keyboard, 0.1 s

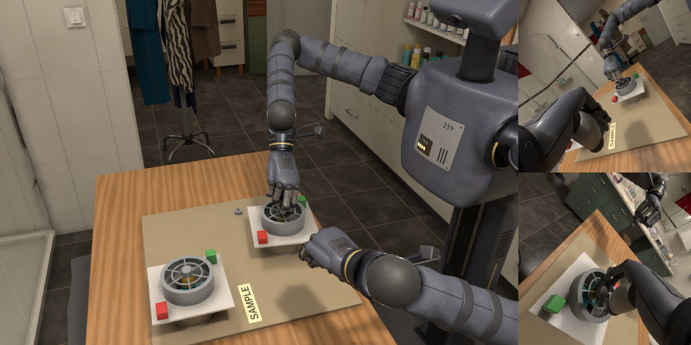R 46 638 877, -19 98 -6, 21 -2 -98, 12, tips 11 33 124, 24 61 124, 5 59 122, -10 43 56, -22 41 51. L 108 579 617, -21 89 41, 40 46 -79, 0, tips 21 -44 80, 18 -47 124, 6 -44 74, -10 -40 66, -22 -39 60. Base. Camera 757, -1 52 85, 100 2 0

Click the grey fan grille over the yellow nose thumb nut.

R> r6 x12
